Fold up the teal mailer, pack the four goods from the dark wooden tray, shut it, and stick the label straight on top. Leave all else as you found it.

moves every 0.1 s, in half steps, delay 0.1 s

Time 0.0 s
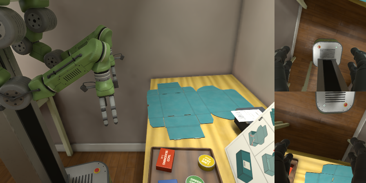C526 R457595402500600500482500598126t518426647i518574647m482574647r482426647e386556384 L450591476500600500518500402126t518574647i518426647m482426647r482574647e377554483

hold
R497494500 L498494499
R497484500e500484500 L498482499e500484500
R500468500e500470500 L499468502e500470500
R500454500e502458501 L499456502e500458500
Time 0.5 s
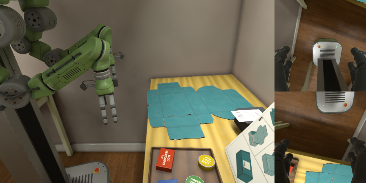C526 R457593402500600500482500598126t518426647i518574647m482574647r482426647e386555384 L450588476500600500518500402126t518574647i518426647m482426647r482574647e378553482

R498448499e500452500 L498450499e500452500
R497452500e500452500 L498450499e500452500
R497456500e500456500 L497454500e500456500
R500456500e500458500 L497456500e500458500
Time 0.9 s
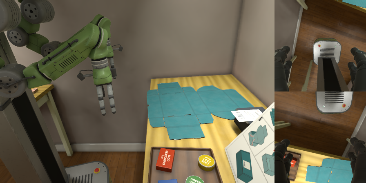C526 R457582402500600500482500598126t518426647i518574647m482574647r482426647e386545384 L450578476500600500518500402126t518574647i518426647m482426647r482574647e378543483

R500458500e500458500 L500458500e500458500
R498456499e500456500 L500456500e500458500
R497458500e500458500 L497458500e500458500
R497466500e500464500 L497466500e497464500
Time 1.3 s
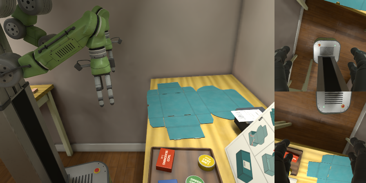C526 R457572402500600500482500598126t518426647i518574647m482574647r482426647e386533384 L450567476500600500518500402126t518574647i518426647m482426647r482574647e378531483

R497480500e497476500 L498480499e497476500
hold
hold
R500498500
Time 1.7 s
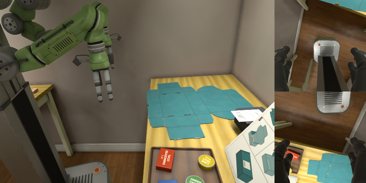C526 R457569402500600500482500598126t518426647i518574647m482574647r482426647e386530384 L449565476500600500518500402126t518574647i518426647m482426647r482574647e377528483

R500498500 L499498502
hold
R509510505500498497500t500505500i500495500m500495500r500505500 L502512507500480500500
R528532513501498493500t500511500i500489500m500489500r500511500 L511536517500444500500
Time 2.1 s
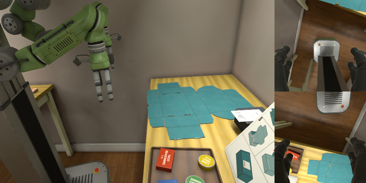C526 R457569402500600500482500598126t518426647i518574647m482574647r482426647e386530384 L450565476500600500520500402126t518574647i518426647m482426647r482574647e377528483

R541548519499496489500t500512500i500489500m500489500r500511500 L518554528500420500500
R547554521499496489500t500510499i500489499m500489499r500511499e513526503 L521560531500412500500e509538502
R546552523500494487500t500507500i500489500m500489500r500511500e506502502 L520558530498412499500e506526502
R544546522500494487500t500505500i500489500m500489500r500511500 L517552530498412499500
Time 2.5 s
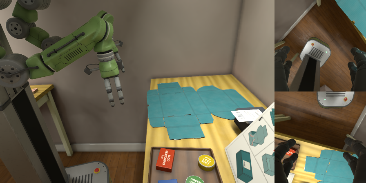C526 R466580406507600500479502598103t518440647i518559647m482559647r482441647e390537385 L454577482499600499571500430126t518574647i518426647m482426647r482574647e380536483

R542542522500496487500t500505500i500488500m500488500r500512500 L514548530498412499500
R543538523500496487500t500506500i500496500m500496500r500504500 L514544530500412497500
R543538523500496487500t500507500i500496500m500496500r500504500 L514542533498412499500
R543536523500496487500t500508500i500497500m500497500r500503500 L514538533498410499500
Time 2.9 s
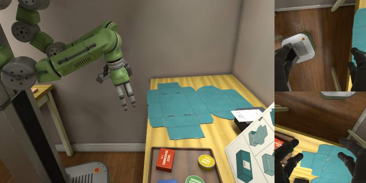C526 R477589411515599500476504597086t518447647i518549647m482549647r482451647e395540386 L457587489501600498599499488126t518574647i518426647m482426647r482574647e383544483

R542532525501494490500t500500501i500493500m500493500r500507500 L513536532497412497500
R542526525500494494500t500508500i500479498m500479498r500521498 L511532533497412497500
R542522525500496497500t500501500i500499500m500499500r500501500 L510526535495412496500
R542522528500496497500t500508499i500494499m500494499r500506499 L510524535494412495500
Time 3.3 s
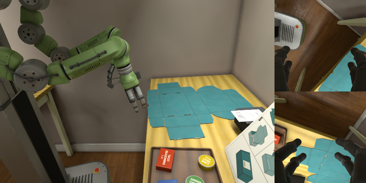C526 R486596416520598500472506596067t518454647i518537646m482537646r482463646e401543389 L461595496504600497585499552126t518574647i518426647m482426647r482574647e385551484

R542520528500494497500t500499500i500510501m500510501r500490501 L509522536494412495500
R541514526501494498500i500507500m500507500r500493500 L509518536491412495500
R541510526501496498500t500498500 L506514536490412494500
R541508526501496498500 L506510536488414493500
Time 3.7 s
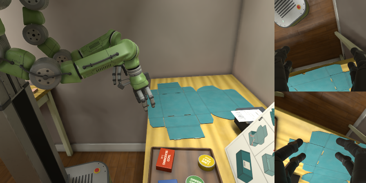C526 R496601423521598500469506595073t518455647i518544647m482544647r482456647e410544393 L463600504510599495535501594126t518574647i518426647m482426647r482574647e385555486

R542506528501496498500r500499500 L505508538485414493500
R541506529501496498500 L505506538485414493500
R530504523500496500500 L504504529490432494500
L501502511495466496500
